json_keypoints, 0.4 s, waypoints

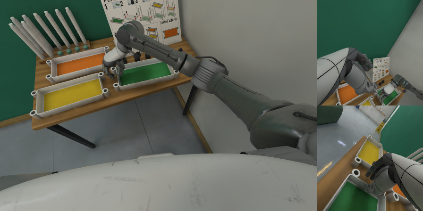R 601 164 62, -2 8 -100, -19 98 8, 19, tips 16 33 134, 26 69 135, 6 68 135, -11 43 72. L 551 493 451, 0 -86 -51, -100 5 -9, 46, tips 14 -20 134, 25 -82 135, 6 -82 135, -11 -43 71. Base. Head -6 61. Camera 119 -3 589, 47 -5 -88, -10 -100 0
{"right": {"points": [603.3, 154.6, 181.9, 604.7, 144.4, 60.7, 597.4, 183.0, 63.8], "thumb": [15.6, 32.7, 134.0], "index": [25.5, 68.6, 135.1], "middle": [6.4, 68.2, 135.4], "ring": [-10.7, 43.3, 71.8]}, "left": {"points": [550.2, 596.2, 512.2, 518.1, 494.5, 448.1, 583.4, 491.6, 453.7], "thumb": [13.6, -20.1, 133.8], "index": [25.4, -82.0, 135.3], "middle": [6.4, -81.9, 135.0], "ring": [-10.9, -43.5, 71.5]}, "base": [0.0, 0.0, 0.000], "head": [-0.099, 1.070]}

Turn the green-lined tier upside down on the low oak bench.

{"right": {"points": [603.6, 154.4, 182.1, 605.0, 144.3, 60.9, 597.9, 182.8, 64.0], "thumb": [15.5, 32.6, 133.9], "index": [25.5, 68.0, 135.6], "middle": [6.4, 68.4, 135.4], "ring": [-10.2, 43.3, 71.5]}, "left": {"points": [573.1, 491.7, 387.6, 561.8, 368.7, 372.7, 626.1, 379.4, 380.8], "thumb": [13.8, -19.7, 133.9], "index": [25.6, -81.5, 135.5], "middle": [6.4, -82.2, 135.2], "ring": [-10.5, -43.4, 71.6]}, "base": [0.1, 0.0, 0.000]}
